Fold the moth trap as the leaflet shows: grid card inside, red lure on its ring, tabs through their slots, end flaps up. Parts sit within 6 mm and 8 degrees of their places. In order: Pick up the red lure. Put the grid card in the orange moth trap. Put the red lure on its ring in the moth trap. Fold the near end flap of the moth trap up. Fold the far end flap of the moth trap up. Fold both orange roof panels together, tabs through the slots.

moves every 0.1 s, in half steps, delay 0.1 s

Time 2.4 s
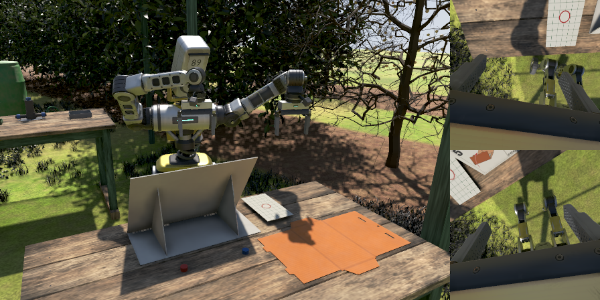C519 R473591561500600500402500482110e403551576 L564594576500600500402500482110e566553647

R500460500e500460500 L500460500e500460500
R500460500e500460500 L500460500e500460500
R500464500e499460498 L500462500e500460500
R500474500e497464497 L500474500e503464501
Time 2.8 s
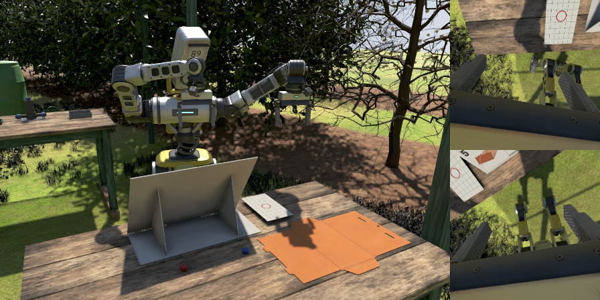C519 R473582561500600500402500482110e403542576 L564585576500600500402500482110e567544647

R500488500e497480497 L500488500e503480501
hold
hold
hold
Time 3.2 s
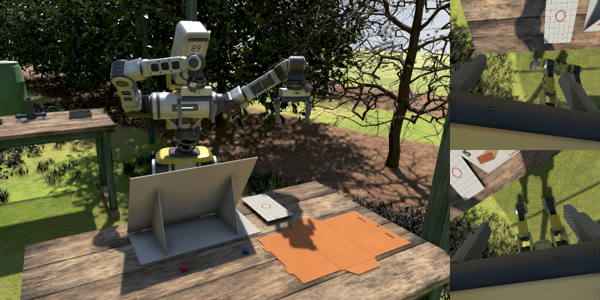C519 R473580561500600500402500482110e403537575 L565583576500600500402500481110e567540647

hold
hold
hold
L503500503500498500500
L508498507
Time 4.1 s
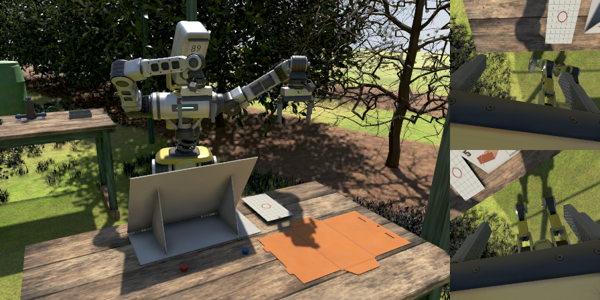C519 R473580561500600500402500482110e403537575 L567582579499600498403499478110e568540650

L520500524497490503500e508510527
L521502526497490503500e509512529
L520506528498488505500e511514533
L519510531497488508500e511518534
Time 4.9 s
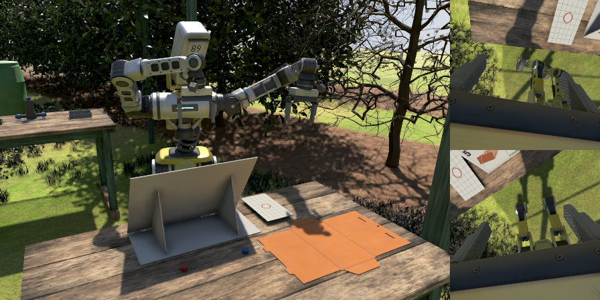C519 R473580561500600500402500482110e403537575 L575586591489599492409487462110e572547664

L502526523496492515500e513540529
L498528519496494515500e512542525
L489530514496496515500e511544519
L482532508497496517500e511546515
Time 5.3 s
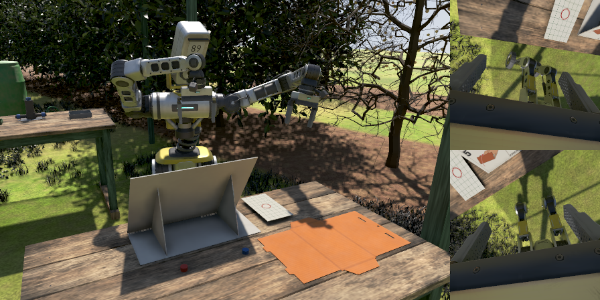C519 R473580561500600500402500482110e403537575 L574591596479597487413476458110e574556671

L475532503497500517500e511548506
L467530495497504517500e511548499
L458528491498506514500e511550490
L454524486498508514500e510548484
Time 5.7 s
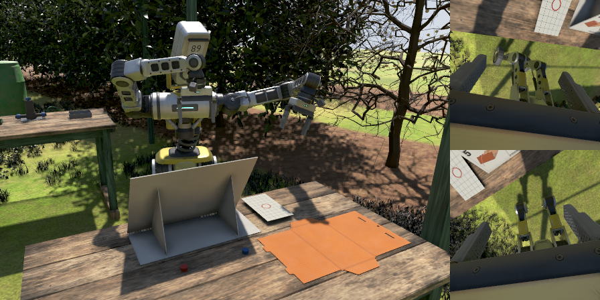C519 R473580561500600500402500482110e403537575 L568598595467593484416463459110e577567673

L448522482498510514500e510544480
L442516480497514512500e509538472
L439510478498516510500e506536464
L434508477499518507500e505532458
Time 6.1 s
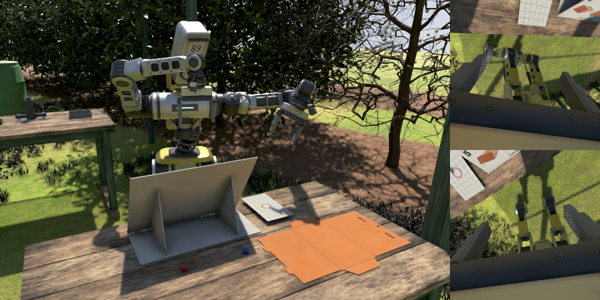C519 R473580561500600500402500482110e403537576 L556603591457589486417455468110e579576668

Re500496500 L433502478498518505500e502520457
Re501500502 L434498480496520502500e501510455
L433492483497522499500e502506451
Re501498502 L434490486498522496500e498496448
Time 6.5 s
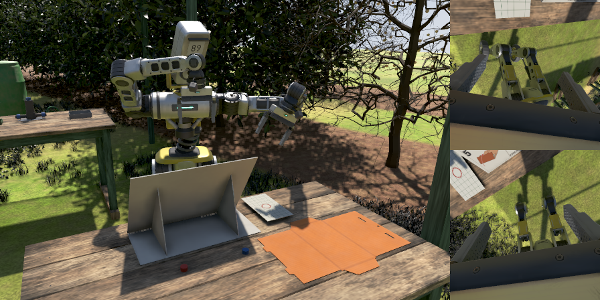C519 R473580561500600500402500482110e403537576 L542603586453588491414452481110e580581658

Re501500502 L438490489499520494500e495488452
Re501500502 L442488494498520490500e494484454
L447488496497518488500e491478456
L453490498499518487500e490470460
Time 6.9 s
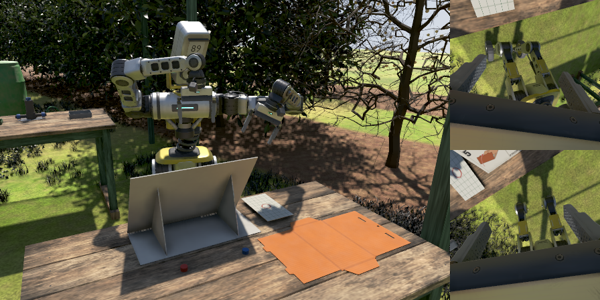C519 R473580561500600500402500482110e403536576 L529601584458591497409458495110e579579647

L459490501498516486500e490468463
L464488503497514484500e490468469
L469490505499512483500e489464472
L476492505499510483500e486460475
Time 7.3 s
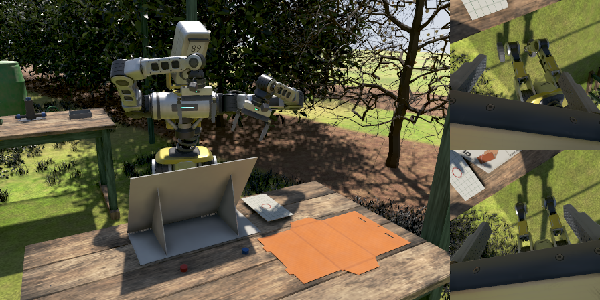C519 R473580561500600500402500482110e403536576 L520598584469595501405469506110e577572639

L481494507498510481500e487460482
L485494507498508481500e486460484
L490492507499506483500e488464488
L492494506498506486500e488466492
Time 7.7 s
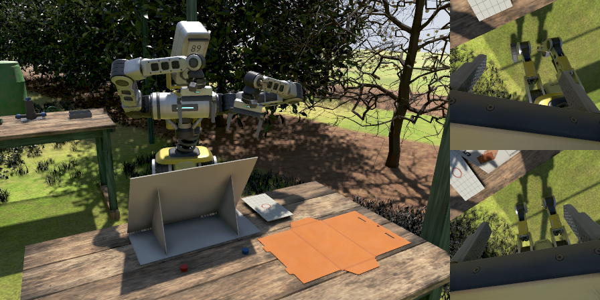C519 R473580561500600500402500482110e403536576 L516597585483599501402483513110e574564634

L496496506498504486500e487466495
L498496505498502486500
L498496505499502487500e489476496
L500496504499502489500
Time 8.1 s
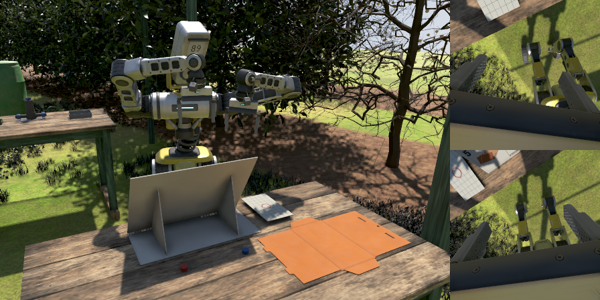C519 R473580561500600500402500482110e403536576 L515596586494600501401494516110e572557632

L502496504498500492500e494482501
L501498502499500494500e495482503
hold
hold
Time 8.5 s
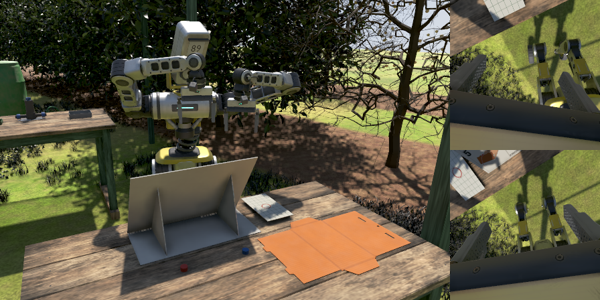C519 R473580561500600500402500482110e403536576 L515595587500600500401500516110e570552632

L500498500
hold
hold
hold
B503500494
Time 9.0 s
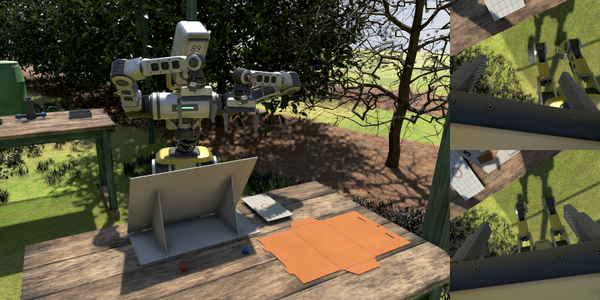C519 R473580561500600500402500482110e403536576 L515595587500600500401500516110e570552632

B510500481
B520499464
R497502495 B528499450
L497502495 B533498440
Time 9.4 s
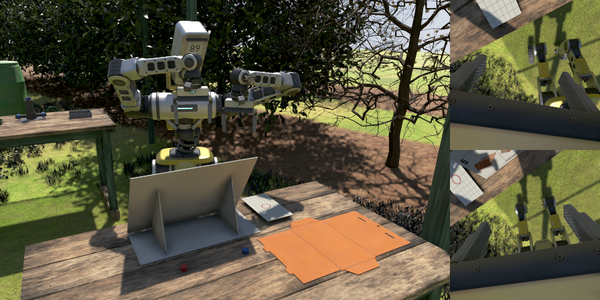C519 R468580556500600500401500487110e399536574 L512595580500600500402500522110e569552621

B536498435
R498500501 B536498434
B534498438
B528498448
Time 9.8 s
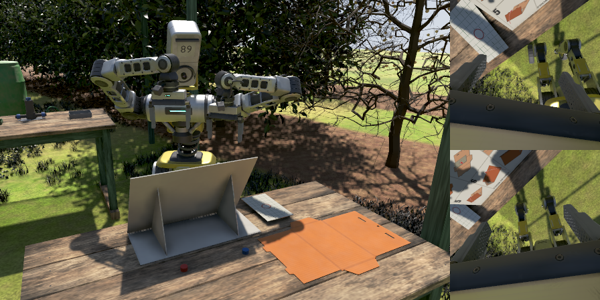C519 R449580538500600500400500507110e385536570 L496595553500600500408500540110e561552583

B521499461
L502498504 B512500477
R503498503 B504500494
R505498502 L503500503 B504500509
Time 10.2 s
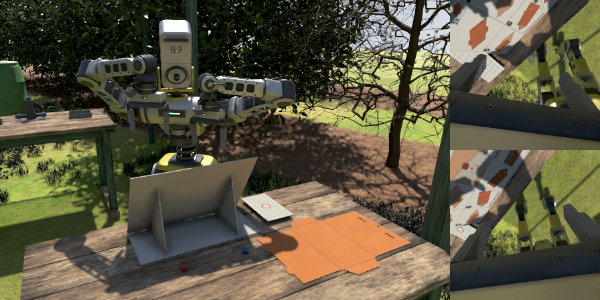C519 R434580529500600500402500519110e376537569 L484595538500600501414500551110e551552560

B509500522
B516501533
L501502497 B522501544
L503500501 B526501553
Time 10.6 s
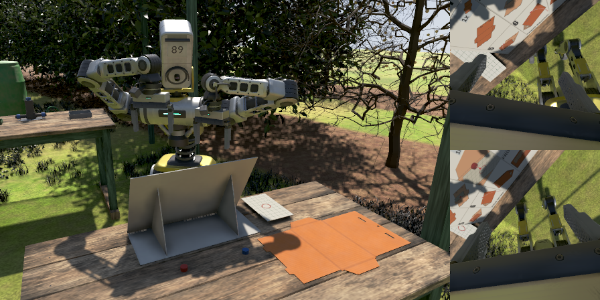C519 R440580525500600500401500513110e379536561 L489595537500600500411500546110e555552563

R502500499 B530501561
B534502567
R502502499 B536503572
B537503575
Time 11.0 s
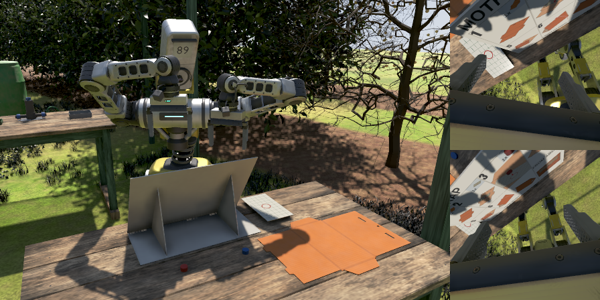C519 R458580512500600500400500495110e391536537 L503595533500600500404500529110e564552571

B537503577
B536502576
B535502572
B533502567
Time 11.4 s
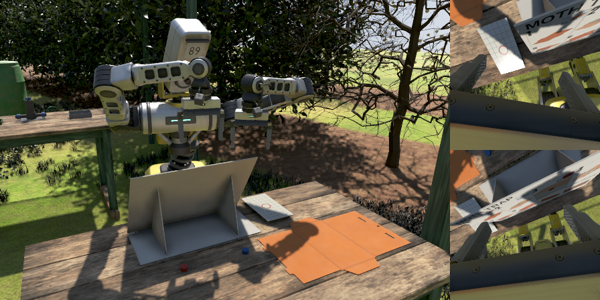C519 R484580502500600500404500472110e413537510 L523595532500600500400500506110e573552583

B530502561
B526501553
B521501543
B515501532
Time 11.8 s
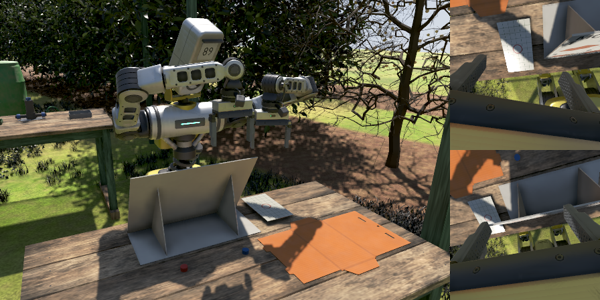C519 R506580497500600500411500454110e435537492 L539595535499600500401499487110e579552594

R498498501 B509500520
B504500508
R496498500 L497498499
R497500499
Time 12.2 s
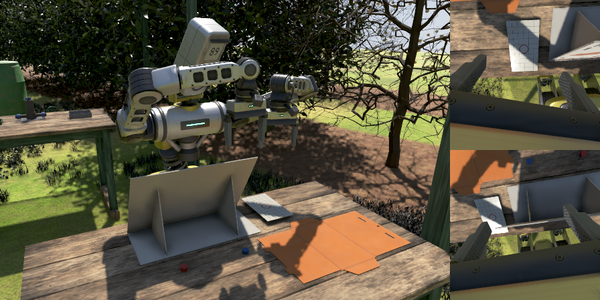C519 R514580497500600500414500448110e444536487 L545595537499600500402499481110e580552598

hold
hold
R479524483506510499460
R456550467513524499460
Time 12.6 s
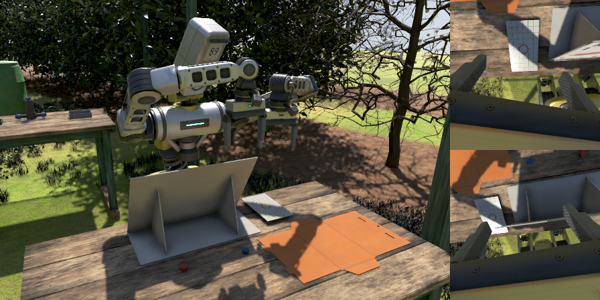C519 R514580497500600500414500449110e443536487 L544595536500600500402500481110e580552598

R444566455516536497460
R442570456521542497463
R442572456522544496500
R441572454524546495500e420544469
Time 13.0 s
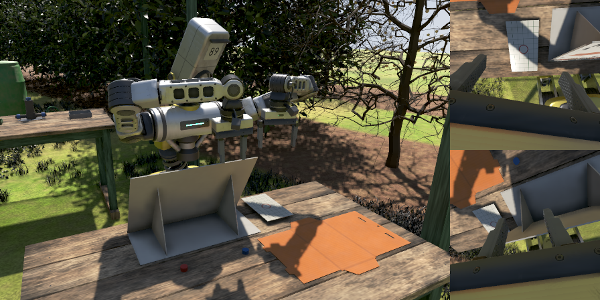C519 R503593488503599512404506471040e430544477 L544595536500600500402500481110e580552598

R443574453524546495500
R444574455523546498500
R444574455523546498500
R446574454522546496500
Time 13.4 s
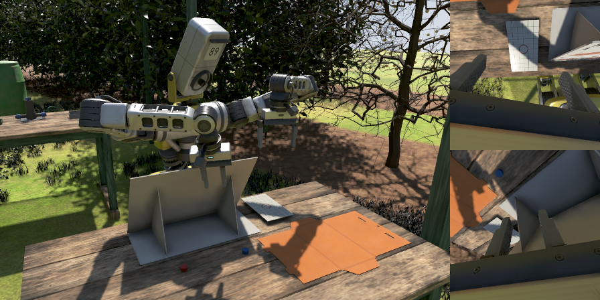C519 R491609478512595527401511508040e412555470 L544595536500600500402500481110e580552598

R447578456522544496500
R449578455522544496500e438548504
R451578456522546496500e444544508
R455578459521544497500e453544508
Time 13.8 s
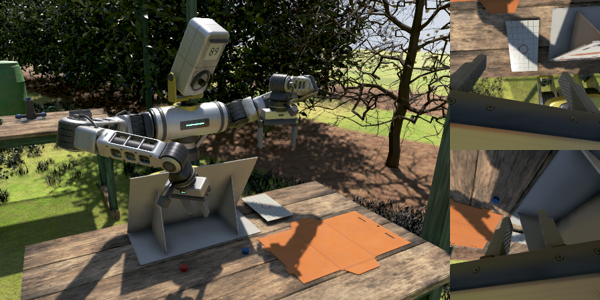C519 R479626468526589537410508543040e397567470 L544595536500600500402500481110e580552598

R462574465519540498500e468542506
R471568471517534499500e477536506
R480558481510520498500e490528502
R488546488504508498500
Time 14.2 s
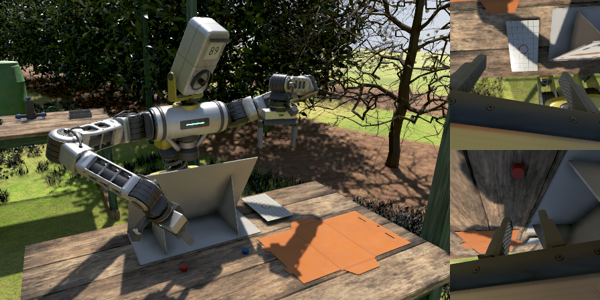C519 R471643460539583540427501569040e389576471 L544595536500600500402500481110e580552598

R496524495
R500508500
hold
hold
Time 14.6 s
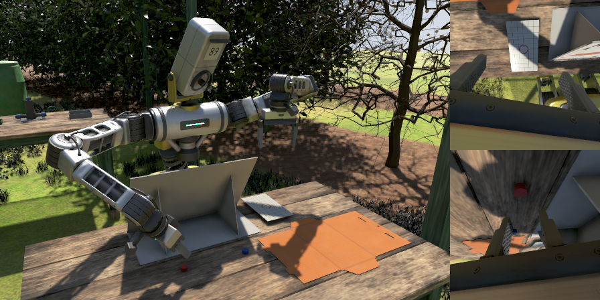C519 R470649458541582540430500571040e389579471 L544595536500600500402500481110e580552598

R503522503
R508546503
R505554502
R502546499
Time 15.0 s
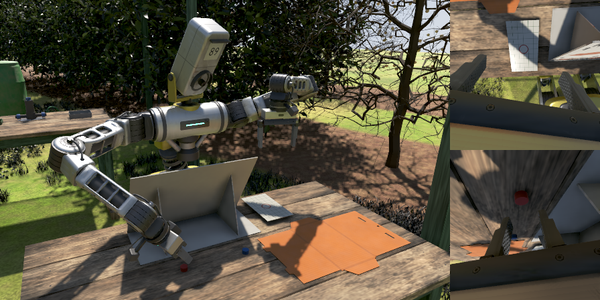C519 R471655459541582541430500571040e391581470 L544595536500600500402500481110e580552598

R500534500
R500524500
R500514500
hold
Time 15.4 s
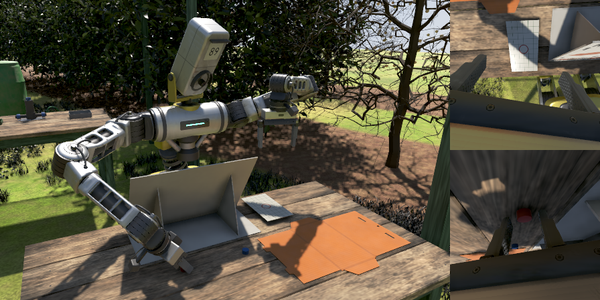C519 R471662459541582541430500571040e393585470 L544595536500600500402500481110e580552598

hold
hold
R500500500500500500478
hold
hold
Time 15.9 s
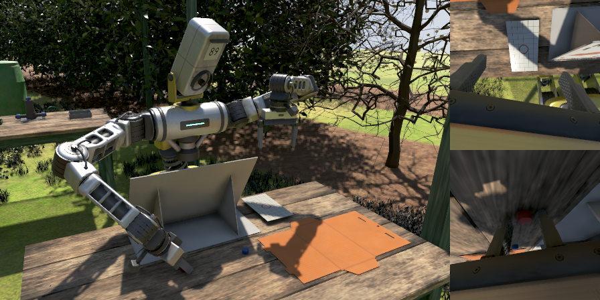C519 R471663459541582540430500571024e393585470 L544595536500600500402500481110e580552598

hold
R500494500
R500482500
R500468500
R500456500
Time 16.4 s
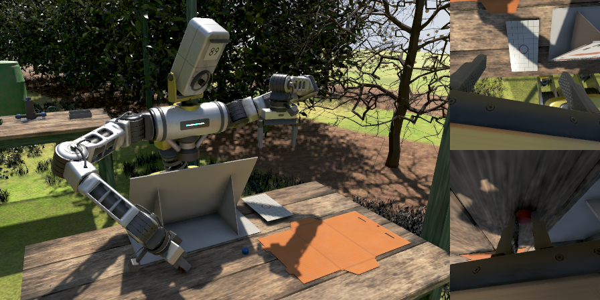C519 R471661459541582540430500571021e393584470 L544595536500600500402500481110e580552598

R500448500
R500444500e491470504 Le500500500
R500456500
hold
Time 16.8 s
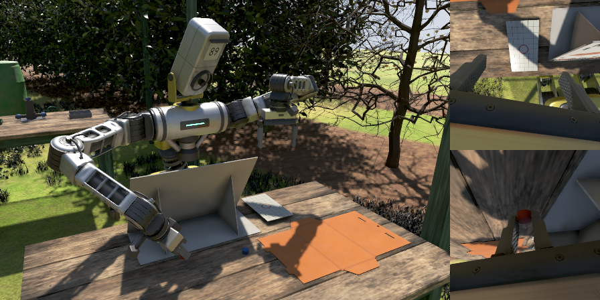C519 R471650459541582540430500571021e390579471 L544595536500600500402500481110e580552598

R500496500
hold
hold
R502470499494488501500
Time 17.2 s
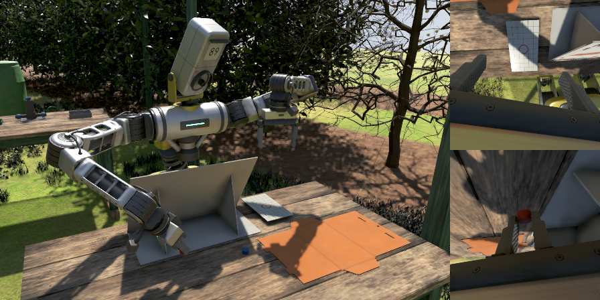C519 R471647459541582540430500571021e390578471 L544595536500600500402500481110e580552598

R507440501486474504500
R510422508478462506500
R512416516475454507500
R515412522474452505500e526446499
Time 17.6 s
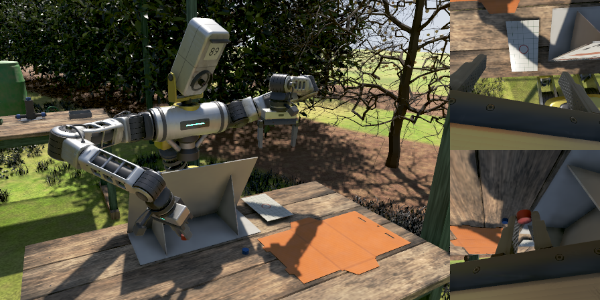C519 R472634460530587538416506554021e392573470 L545595536500600500402500481110e580552598

R517414527474450505500
R518416529472450506500
R519418531472450506500
R518418534475450507500
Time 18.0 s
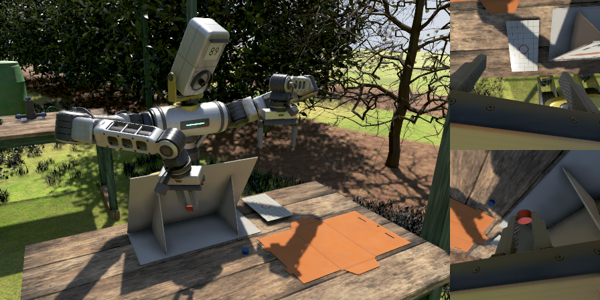C519 R476615466514595526402510517021e398561471 L544595536500600500402500481110e580552598

R520418533475452507500e536444512
R520418535474452505500e538442515
R521420536474452505500e537446518
R520426535478460506500e535454519
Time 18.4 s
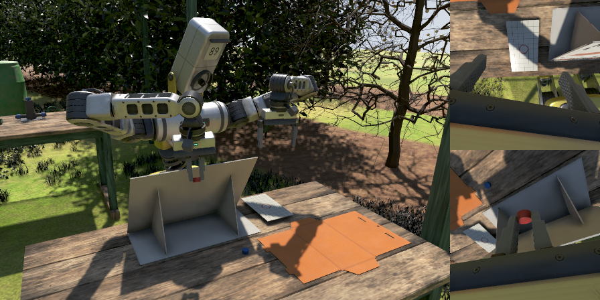C519 R480597473503599510403505478021e405549473 L544595536500600500402500481110e580552598

R519434531485472505500e531462519
R511460519492486502500e518478511
Re506492504
R500500500502500499500
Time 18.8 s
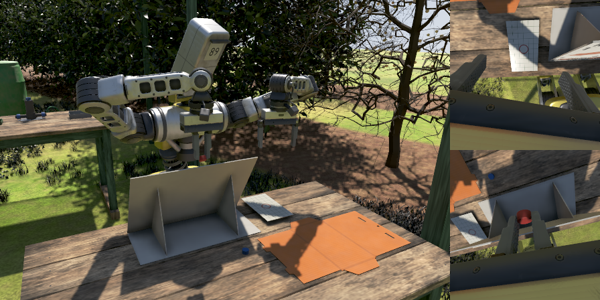C519 R483585479500600499408500461021e411541477 L545595537500600500402500481110e580552598

hold
hold
B498500505
B494500513
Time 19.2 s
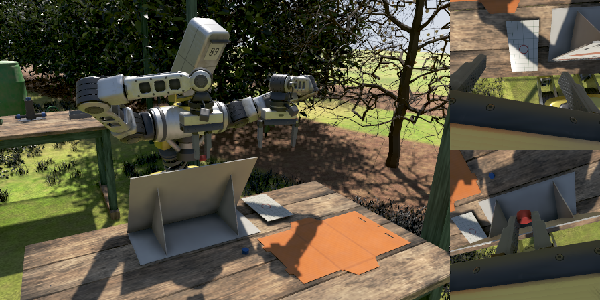C519 R483586479500600500408500461021e411541477 L545595537500600500402500481110e580552598

B489500522
R501500502 B484500531
B480499540
L501500502 B477499548
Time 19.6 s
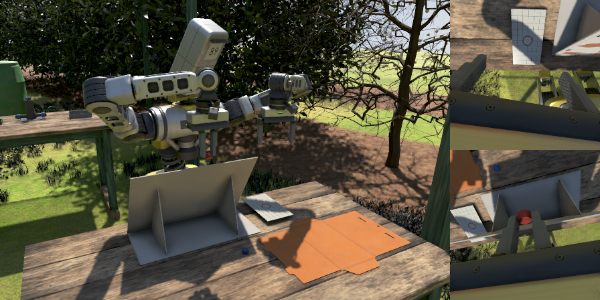C519 R488586486500600500411500454021e416541478 L545595548500600500404500473110e576552609

B474499555
R501500502 B471498561
L499500503 B468498566
B465498571
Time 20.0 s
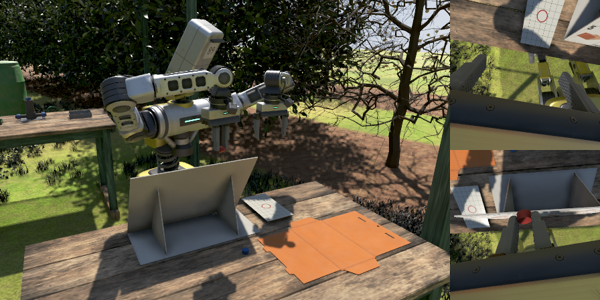C519 R497586502500600500421500439021e426541482 L542595574499600500410500457110e563552638

B463498575
R501498502 B462497578
B462497580
B462497581
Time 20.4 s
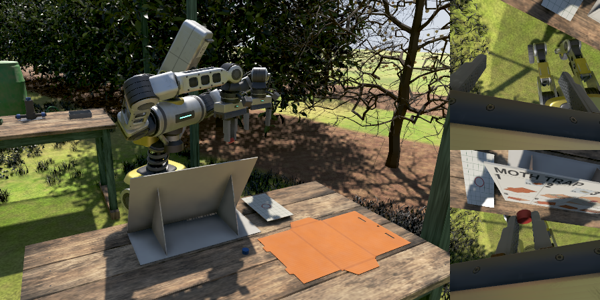C519 R504586527500600500437500422021e440541490 L531595607500600500422499437110e538552674

B462497580
B462497578
B463497576
B465497572
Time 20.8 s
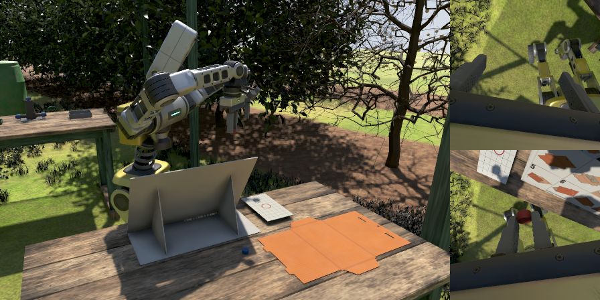C519 R505586553500600500458500409021e452541502 L512595637500600500440499420110e502552704

B468498568
B471499562
B473499556
B476499549
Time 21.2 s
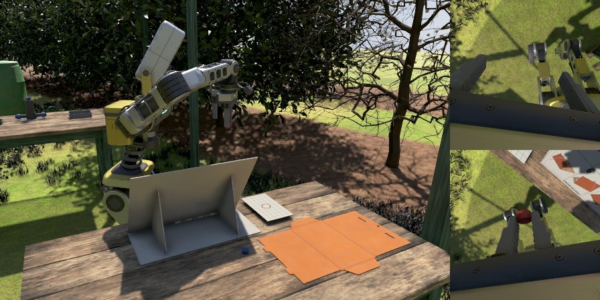C519 R501586575500600500477500403021e460541515 L491595658500600500457499410110e466552722

B480499541
R501502497 B485499532
L504500498 B489500523
B493500515
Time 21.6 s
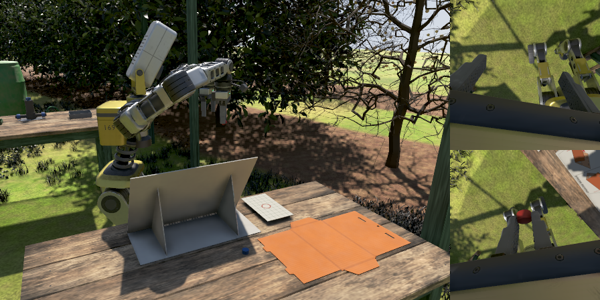C519 R497586586500600500488500401021e463541523 L477595668500600500468500405110e443552729

R501500497
B505500503
B514500505
B523500511
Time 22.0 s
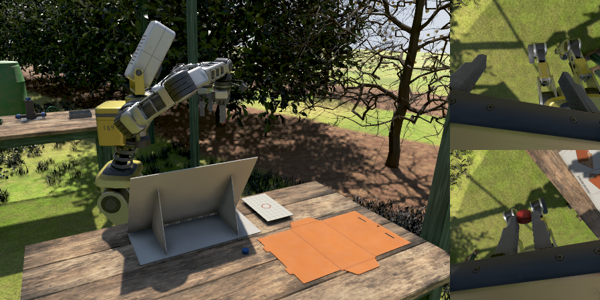C519 R497586588500600500490500400021e464541524 L476595670500600500470500405110e438552730

B532501515
B540501519
B548501523
B555501526
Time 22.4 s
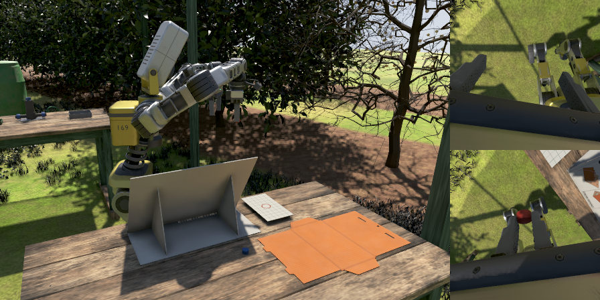C519 R514586594500600500495500400021e481541528 L488595675500600500475500403110e447552733

R501500502 B560501528
B563502530
B566502531
B568502531
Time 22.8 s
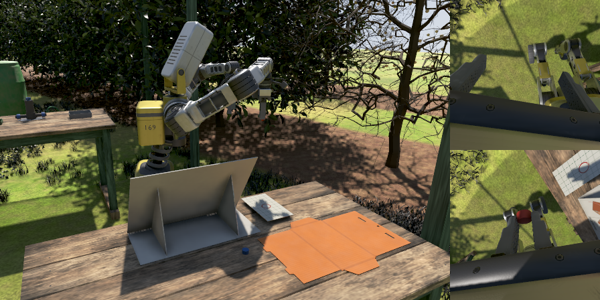C519 R542586607500600500504500400021e514541538 L509595685500600500484500401110e462552739

B568502532
B566502532
L498500501 B564502530
B560502528
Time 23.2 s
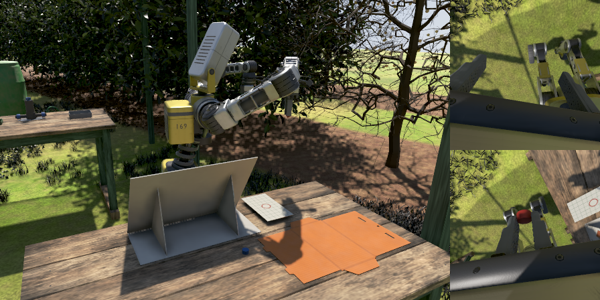C519 R571586624500600500514500401021e550541553 L532595699500600500493500400110e479552748

B555501526
B548501523
B541501519
B533501515
